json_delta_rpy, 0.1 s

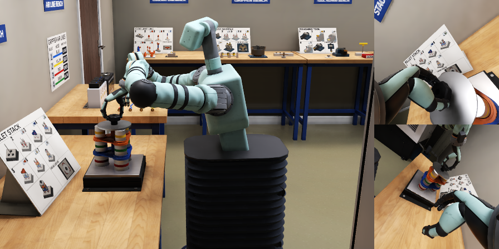R 443 -135 240, 0 0 -100, 35 94 0, 49, tips 13 8 105, 18 70 105, 4 70 105. L 478 148 254, 0 1 -100, -94 -35 0, 41, tips 13 -12 105, 18 -65 105, 3 -65 105. Base. Camera 225 1801 707, -2 -96 -28, -100 2 0

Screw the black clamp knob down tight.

{"right": {"grip": 0.62}, "left": {"position": {"x": -0.3, "y": 0.6, "z": 0.0}, "rotation": {"roll": 0.0, "pitch": 0.0, "yaw": -6.2}, "grip": 0.32}}
